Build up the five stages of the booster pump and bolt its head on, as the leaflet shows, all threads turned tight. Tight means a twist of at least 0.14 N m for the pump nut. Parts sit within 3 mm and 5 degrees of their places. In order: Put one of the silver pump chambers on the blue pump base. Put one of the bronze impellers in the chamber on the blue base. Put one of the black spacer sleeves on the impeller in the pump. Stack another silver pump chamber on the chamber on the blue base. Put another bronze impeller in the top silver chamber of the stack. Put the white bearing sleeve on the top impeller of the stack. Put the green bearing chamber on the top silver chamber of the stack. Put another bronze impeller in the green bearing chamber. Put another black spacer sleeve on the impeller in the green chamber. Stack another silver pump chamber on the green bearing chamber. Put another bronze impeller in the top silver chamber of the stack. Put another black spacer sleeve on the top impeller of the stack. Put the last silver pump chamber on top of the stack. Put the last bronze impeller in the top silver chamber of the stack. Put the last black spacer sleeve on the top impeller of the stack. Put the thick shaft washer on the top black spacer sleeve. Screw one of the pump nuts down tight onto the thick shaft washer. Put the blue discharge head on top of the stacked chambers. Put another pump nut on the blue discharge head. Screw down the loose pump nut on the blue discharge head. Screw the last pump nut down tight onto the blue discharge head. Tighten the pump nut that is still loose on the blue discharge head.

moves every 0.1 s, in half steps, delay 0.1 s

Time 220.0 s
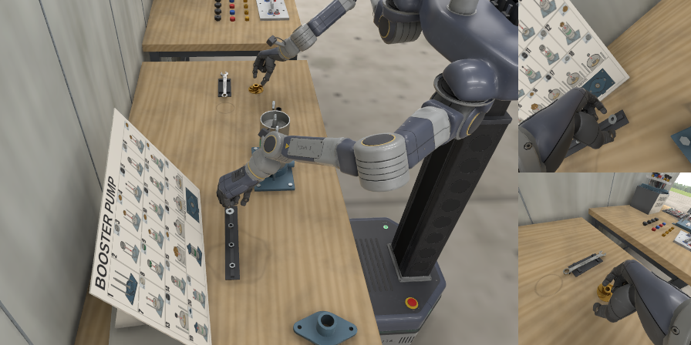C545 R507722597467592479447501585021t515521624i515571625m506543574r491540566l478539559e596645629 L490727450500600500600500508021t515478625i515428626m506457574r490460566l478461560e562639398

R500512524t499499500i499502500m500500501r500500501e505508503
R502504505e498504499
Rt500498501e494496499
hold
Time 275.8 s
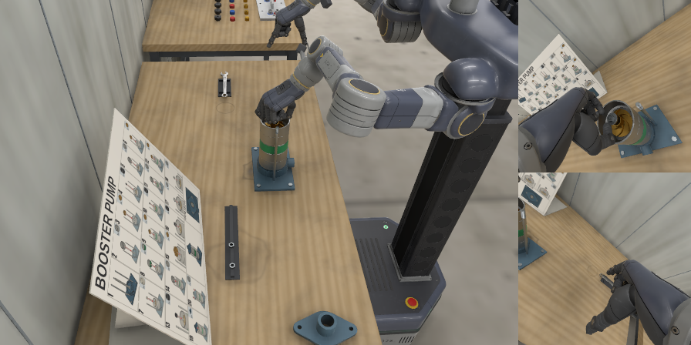C545 R528677578500600500401500485072t515488623i515605624m506543574r490540566l479539560e606660629 L518691492500600500598500520008t518470607i518437608m506456574r490460566l479461560e551625420

L516498541t501500500e484498539
L504500539i500501500e486504535
L487500529e489506524
L472498509i501507498e496506505
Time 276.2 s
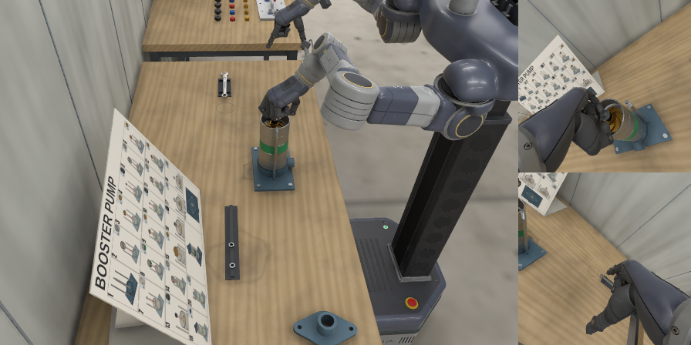C545 R528677577500600500401500485072t515488623i515605624m506543574r490540566l479539560e606660629 L520690498500600500598500521010t517469606i517431609m506456574r490460566l479461560e548624427

L467498485
L476502467i500501500
L490502460
L502502457
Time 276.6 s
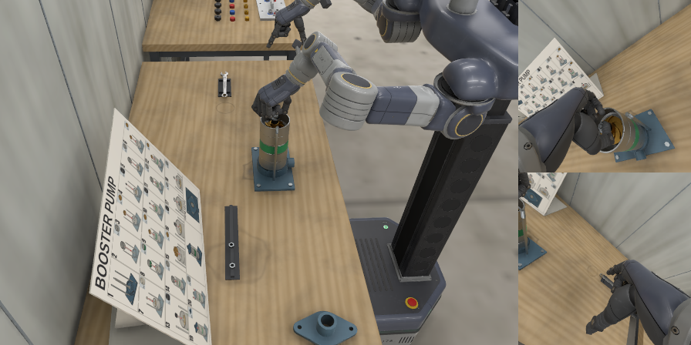C545 R528677578500600500401500485072t515488623i515605624m506543574r490540566l479539560e606660629 L514690498501600500598499520008t519470607i518438607m506457574r490460566l479461560e548625425

L519504463
L533504471t491497499e509490484
L532500493t491496498
L527498523t497499499
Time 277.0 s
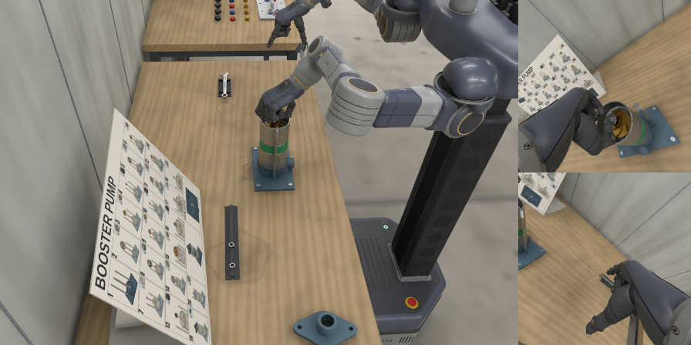C545 R528677578500600500401500485072t515488623i515605624m506543574r490540566l479539560e606660629 L518691493500600500598500520008t519470607i518437608m506457574r490460566l479461560e551625420

L516500541t501500500
L503500541
L490500531
L482500509i501506498
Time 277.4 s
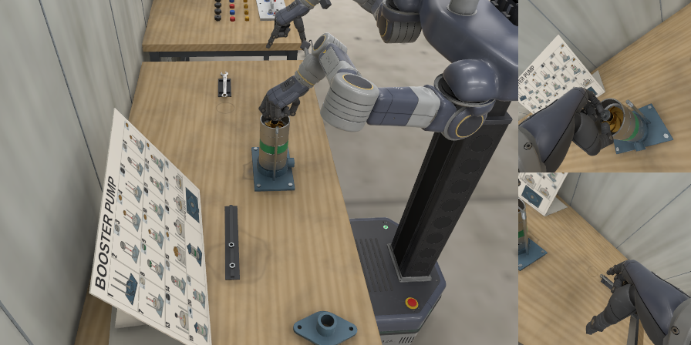C545 R528677577500600500401500485072t515488623i515605624m506543574r490540566l479539560e606660629 L520690498500600500598500521009t517469606i517432609m506456574r490460566l479461560e548625426

L487498485e506496487
L498498471e511492476
L502498477i500499500
L502498490i500499500
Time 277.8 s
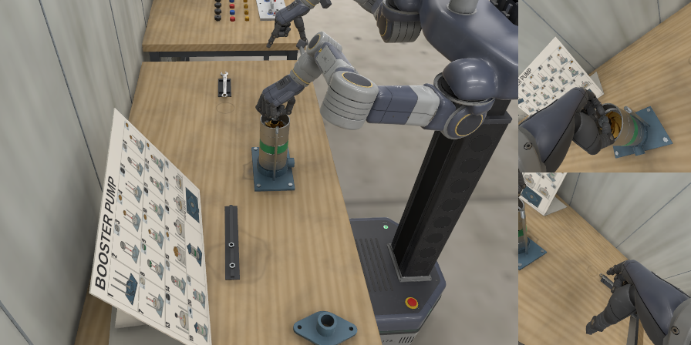C545 R528677578500600500401500485072t515488623i515605624m506543574r490540566l479539560e606660629 L517690497500600500598500520007t518469606i518437608m506457574r490460566l479461560e549625425

hold
hold
L517500497i500501500
L529500498
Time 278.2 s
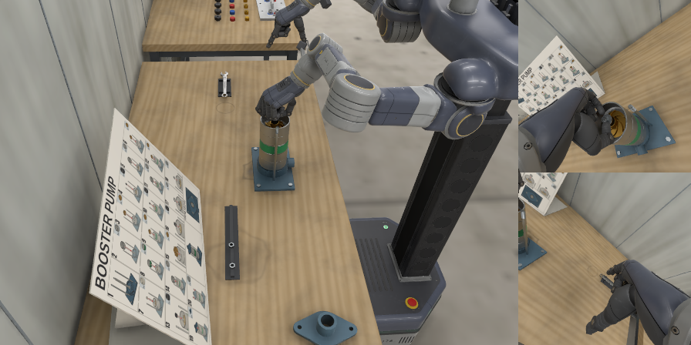C545 R528677578500600500401500485072t515488623i515605624m506543574r490540566l479539560e606660629 L517690496500600500598500520007t518469606i518436608m506456574r490460566l479461560e549624424

L521500512
L509502528
L490500526i501506498
L474500512i501508498e497502512
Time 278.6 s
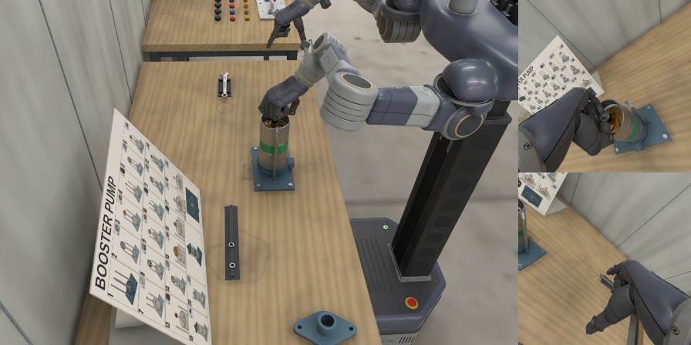C545 R528677577500600500401500485072t515488623i515605624m506543574r490540566l479539560e606660629 L520690497500600500598500521010t518469606i517432609m506456574r490460566l479461560e548625426

L468500488i501504499
L475500469i500501500
L488502459i500499500
L502502457
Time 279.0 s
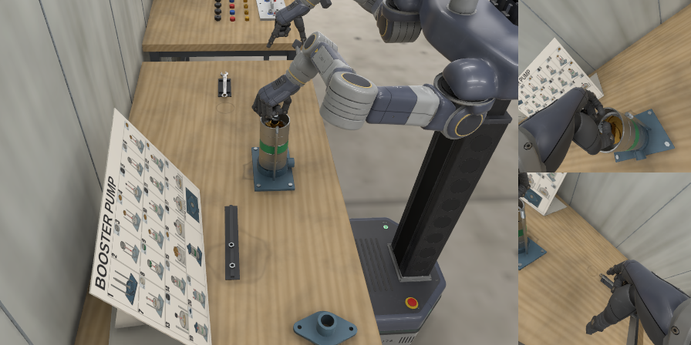C545 R528677578500600500401500485072t515488623i515605624m506543574r490540566l479539560e606660629 L514690498501600500598499520008t520470607i518438607m506457574r490460566l479461560e548625425

L518504462
L532502473e509490486
L533502491t491497498e500490509
L528500522t496499499e489496528
